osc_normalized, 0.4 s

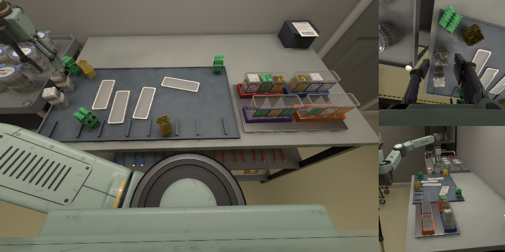R 643 453 113, 0 0 -100, 22 -98 0, 55. Base. Head -1 60. Camera 223 -1 433, 50 -1 -87, -2 -100 0

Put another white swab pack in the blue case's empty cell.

[-0.004, 0.002, -0.047, 0.000, 0.000, 0.000, 0.08, 0.000, 0.000, 0.000, 0.000, 0.000]
